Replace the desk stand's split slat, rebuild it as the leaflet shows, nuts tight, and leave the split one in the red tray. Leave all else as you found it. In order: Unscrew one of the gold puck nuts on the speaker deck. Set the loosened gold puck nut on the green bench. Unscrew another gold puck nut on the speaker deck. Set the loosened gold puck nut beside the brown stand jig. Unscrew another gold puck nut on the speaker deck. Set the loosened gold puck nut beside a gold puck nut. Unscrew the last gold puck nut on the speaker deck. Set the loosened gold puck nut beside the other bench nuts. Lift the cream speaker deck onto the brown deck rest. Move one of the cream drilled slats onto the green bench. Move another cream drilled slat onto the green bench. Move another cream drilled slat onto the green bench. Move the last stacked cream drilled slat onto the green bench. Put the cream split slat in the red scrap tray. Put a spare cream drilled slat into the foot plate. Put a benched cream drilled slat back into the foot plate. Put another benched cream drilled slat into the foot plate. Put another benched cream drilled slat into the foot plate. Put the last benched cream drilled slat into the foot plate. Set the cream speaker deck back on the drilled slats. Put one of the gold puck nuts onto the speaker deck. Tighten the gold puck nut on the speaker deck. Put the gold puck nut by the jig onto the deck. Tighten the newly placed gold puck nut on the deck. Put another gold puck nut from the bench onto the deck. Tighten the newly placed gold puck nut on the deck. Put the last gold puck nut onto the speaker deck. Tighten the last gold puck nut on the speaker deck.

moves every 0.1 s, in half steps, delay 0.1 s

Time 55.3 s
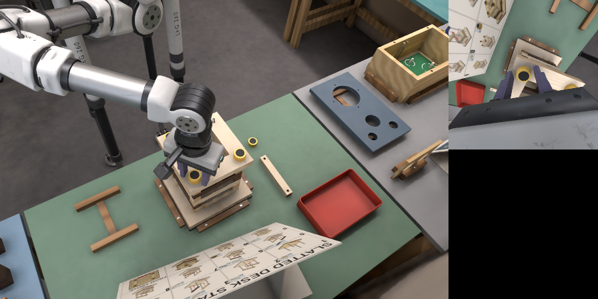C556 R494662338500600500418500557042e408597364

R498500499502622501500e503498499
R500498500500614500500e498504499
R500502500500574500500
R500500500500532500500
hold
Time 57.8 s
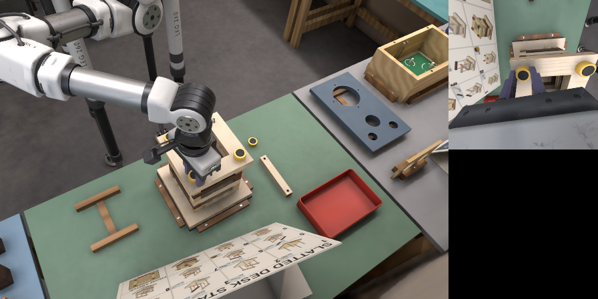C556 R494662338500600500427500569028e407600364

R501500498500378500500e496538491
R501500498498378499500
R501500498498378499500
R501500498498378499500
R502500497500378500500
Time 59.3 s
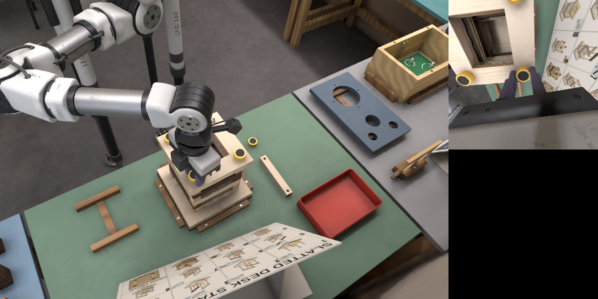C556 R494662338500600500571500430027e407617360

R499500497500378500500
R501500498500378500500e500502500
R501500498500378500500e498480503
R501500498500378500500
R501500498500378500500
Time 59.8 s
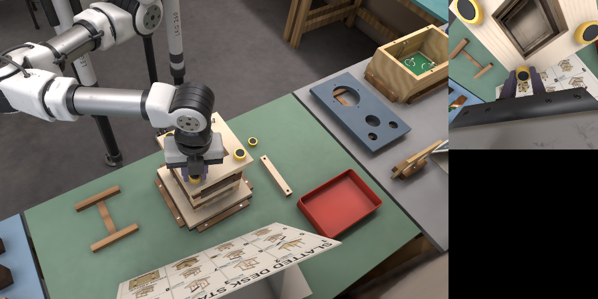C556 R494662338500600500594500535027e407616360

R501500498500386500515
R502500497500424500500
hold
hold
hold
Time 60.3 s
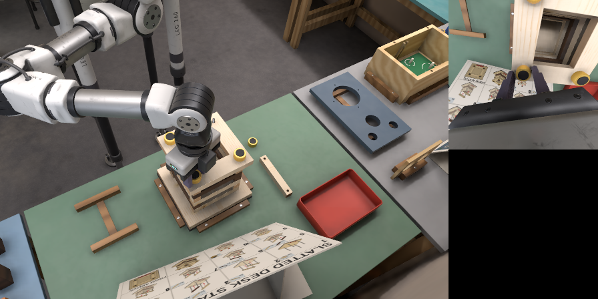C556 R494662338500600500562500579042e407618360

R499500502500500500500
R499500502500508500500
R500500500500546500500
R500500500500588500500
R500500500500614500500
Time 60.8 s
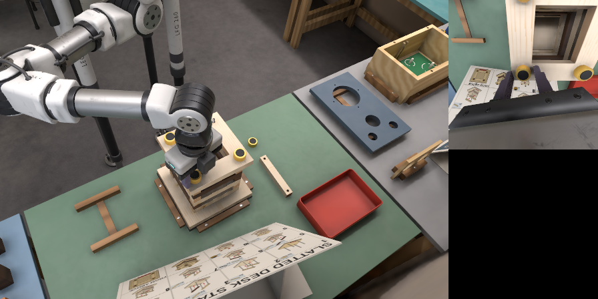C556 R494662338500600500582500557042e407617360

R500500500500620500500
R500500500500620500500
R500500500500620500500
R500500500500620500500
R500500500501622498500
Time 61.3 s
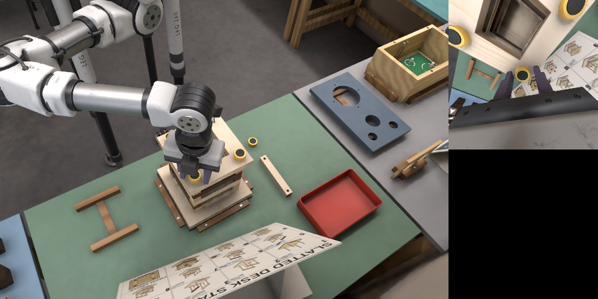C556 R494662338499600500591500459042e407611361

R500500500501622498500
R499500502500620500500
R500500500500620500500
R500500500500620500500
R500500500500622500500
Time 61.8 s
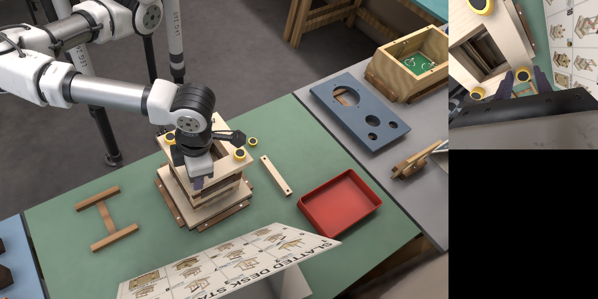C556 R494662338500600500521500402042e407606362

R500500500500620500500
R500500500500620500500
R500498500500620500500
R500500500500622500500e505474508
R500500500500620500500e500500500
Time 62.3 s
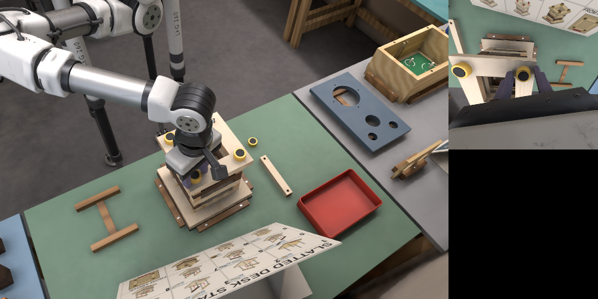C556 R494662338500600500420500440042e408596365

R500500500500620500500
R500500500500620500500e498504499
R500500500500622500500e498504499
R502500501500620500500
R500500500500620500500e500502500
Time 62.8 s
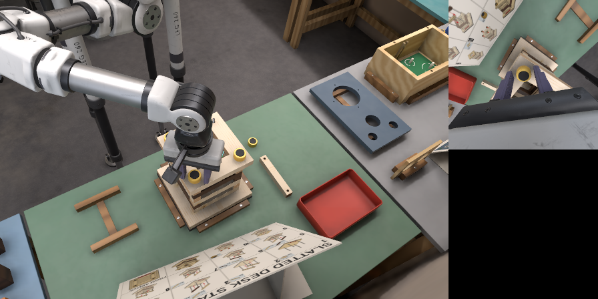C556 R494662338500600500404500529042e408597364

R500500500500620500500e498506499
R500500500500622500500
R500498500502614501500
R500500500500574500500
R500502500500532500500
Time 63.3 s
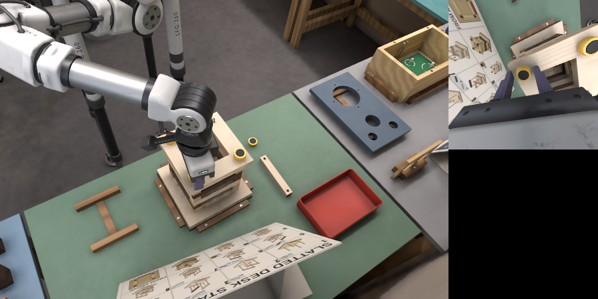C556 R494662338500600500473500596042e409594365

hold
R500500500500500500460
R500498500500498500460
R500498500500498500460
R500500500500500500466
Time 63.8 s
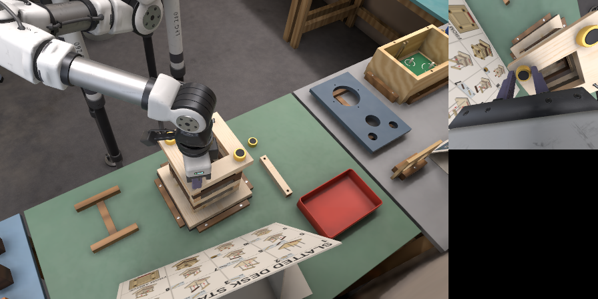C556 R494662338500600500479500598029e409592366

hold
hold
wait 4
R500500500500454500500
R500500500500408500500
R501500498500380500500
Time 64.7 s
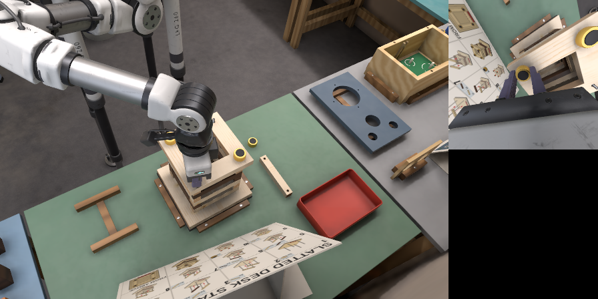C556 R494662338500600500461500592028e408595365

R501500498500380500500
R501500498500380500500e493542489
R501500498500380500500
R501500498500378500500
R501500498501378498500
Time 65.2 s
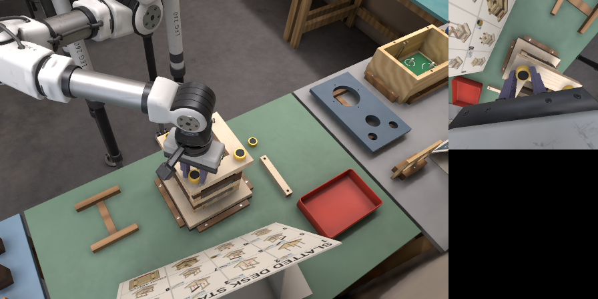C556 R494662338499600500401499513028e407604363

R501500498501380498500
R502500497499380497500
R502500497498378499500
R501500498498378499500
R501500498500380500500
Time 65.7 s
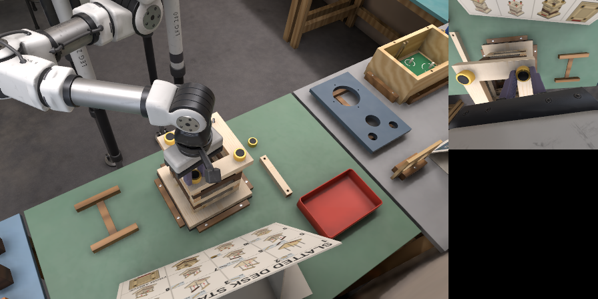C556 R494662338500600500431500428027e407609361

R501500498500380500500
R501500498500380500500
R501500498500378500500
R501500498500378500500
R501500498500380500500e500528496
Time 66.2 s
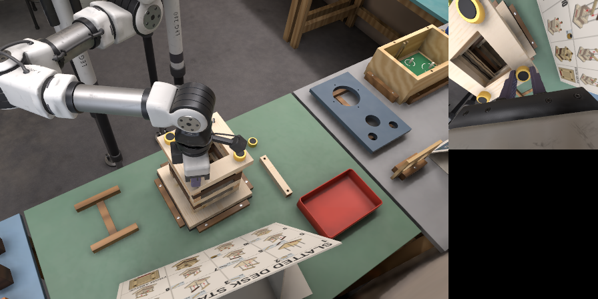C556 R494662338499600500527500404027e407615360

R501500498500380500500e501506498
R501500498500380500500e499488502
R501500498501378498500
R501500498501378498500
R501500498500380500500
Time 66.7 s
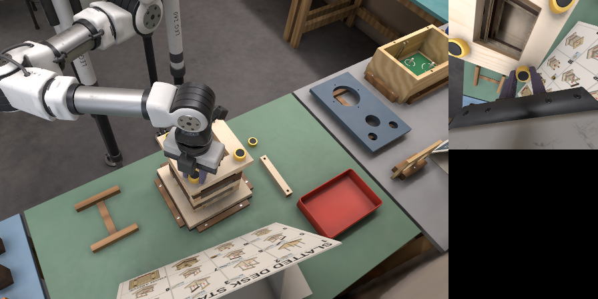C556 R494662338499600500599501485027e407617360

R501500498500380500500e500496500
R501500498501380498500e498482503
R501500498501386498515
R501500498501426498500
R501500498500468500500
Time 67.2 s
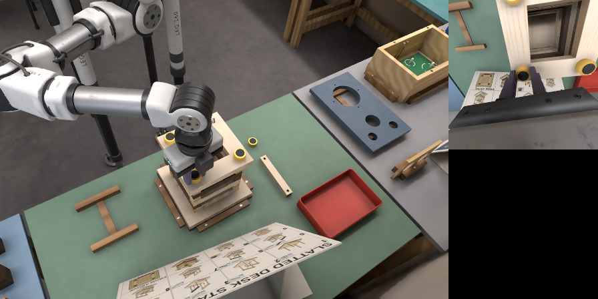C556 R494662338499600500572500569027e407616360

hold
hold
hold
R500500500501508498500
R500500500501546498500
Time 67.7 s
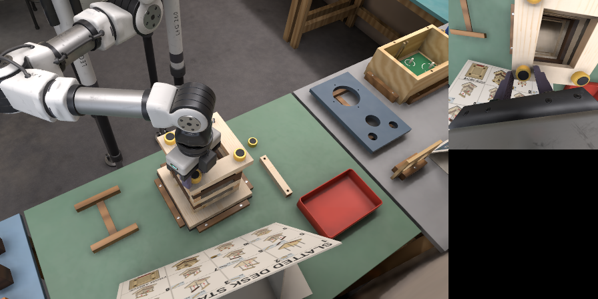C556 R494662338499600500562501579042e407616360

R500500500500590500500
R500500500500614500500
R500500500500620500500
R500500500500620500500
R500500500500620500500
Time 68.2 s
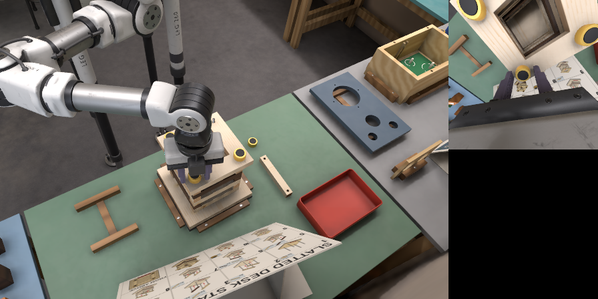C556 R494662338500600500600500499042e407612361

R500500500500620500500
R500500500500622500500
R500498500500622500500
R500500500500620500500
R500500500500620500500
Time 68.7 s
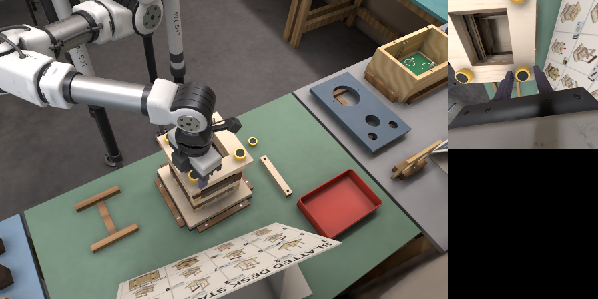C556 R494662338500600500550500413042e407605362

R500500500500620500500
R500500500500622500500
R500500500500620500500
R500500500500620500500
R500500500500620500500e499496502
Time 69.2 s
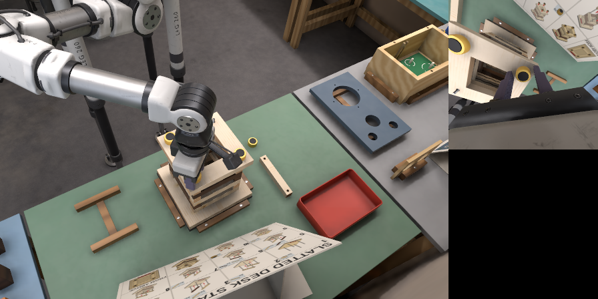C556 R494662338500600500451500413042e408596364

R500500500500622500500
R500500500500620500500e496508500
R500500500500620500500e500502500
R502500501500620500500e499498502
R500500500500622500500e498504499
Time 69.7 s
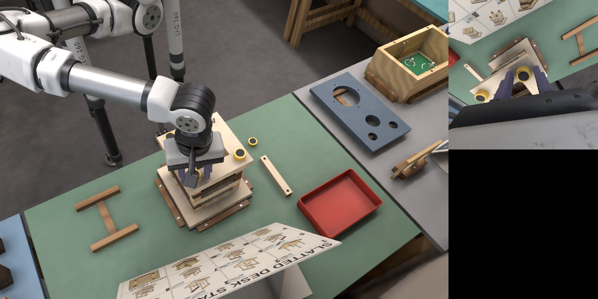C556 R494662338500600500401500488042e408597364

R499500502500622500500e498504499
R500500500500620500500
R500500500500620500500e503500499
R500500500500620500500e503502499
R500500500502614501500
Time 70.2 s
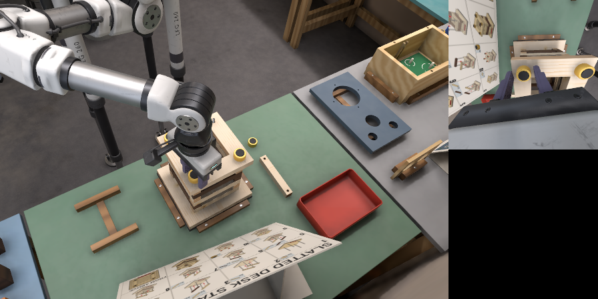C556 R494662338500600500439500579042e408596365

R500500500502574501500
R502498501500532500500
hold
R498500499500500500460
R500500500500498500460
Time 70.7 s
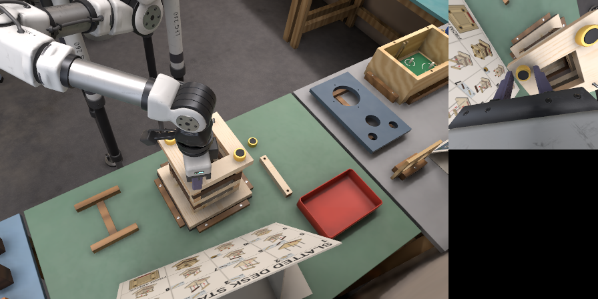C556 R494662338500600500479500598042e408594365

R500500500500500500460
hold
R500500500500500500465
hold
hold
hold
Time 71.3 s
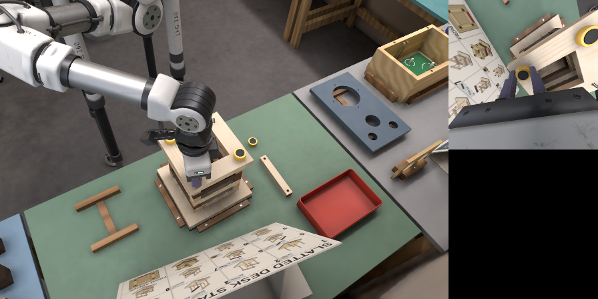C556 R494662338500600500479500598028e408594365

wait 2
R498500499500454500500
R498500499500408500500
R499500497500380500500
R501500498500380500500e496540488
R501500498500380500500
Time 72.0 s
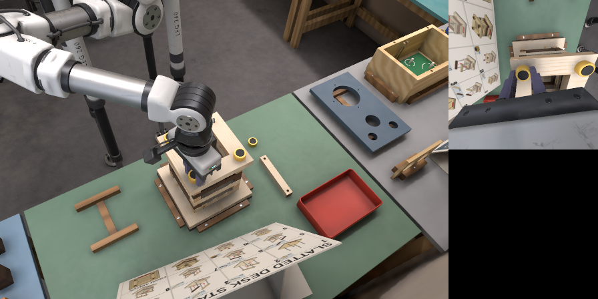C556 R494662338500600500427500568028e408598364

R499500497498380499500
R499500497498378499500
R500500496498378499500
R502500497500380500500
R502500497500380500500
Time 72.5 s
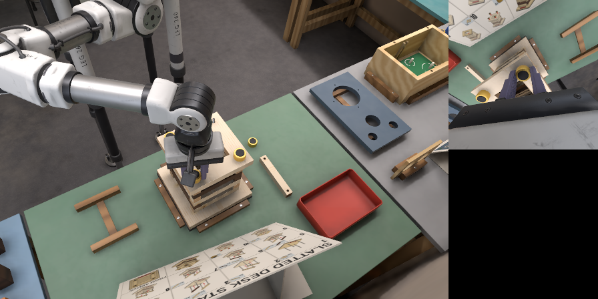C556 R494662338500600500404500472028e407606362

R501500498500380500500
R501500498501378498500
R501500498501378498500
R501500498501378498500e501532494
R501500498501380498500
